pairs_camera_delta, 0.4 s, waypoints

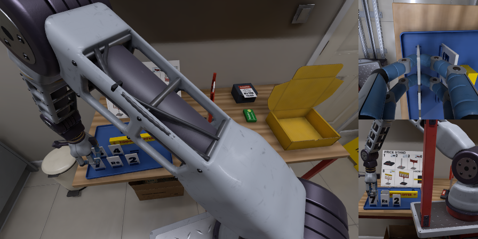R -354 164 681, 0 68 73, -17 -72 67, 0, tips 18 -6 145, 18 8 146, -18 8 146, -18 -6 146. Base. Head -17 47. Camera 1505, 0 -68 -73

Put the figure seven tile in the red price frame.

position x=+7 y=-40 z=-38 rotation rx=+0.0 ry=+1.1 rz=+1.3 thumb thumb_x=+0 thumb_y=+26 thumb_z=-16 index index_x=+0 index_y=-37 index_z=-26 middle middle_x=+0 middle_y=-38 middle_z=-27 ring ring_x=+0 ring_y=+35 ring_z=-25 | base forward=+0 left=+0 turn_left=+0.0
